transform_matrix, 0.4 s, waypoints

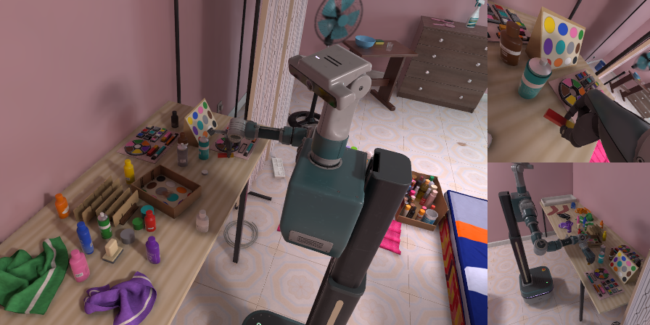R 463 -513 52, 0 1 -100, 43 -90 -1, 4, tips 15 32 124, 16 59 125, 7 44 66, -10 41 59, -22 40 53. Base. Camera 56 688 988, 21 -76 -61, -94 -33 9
matrix: 0.902 0.431 -0.005 0.463 0.431 -0.902 0.006 -0.513 -0.002 -0.007 -1.000 0.052; gripper: 0.004; thumb: 0.015 0.032 0.124; index: 0.016 0.059 0.125; middle: 0.007 0.044 0.066; ring: -0.010 0.041 0.059; little: -0.022 0.040 0.053
base: 0.000 0.000 0.000

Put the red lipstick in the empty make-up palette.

matrix: 0.593 0.805 -0.007 0.478 0.805 -0.593 0.008 -0.600 0.003 -0.011 -1.000 0.067; gripper: 0.000; thumb: 0.016 0.039 0.122; index: 0.017 0.052 0.123; middle: 0.007 0.045 0.065; little: -0.021 0.041 0.053
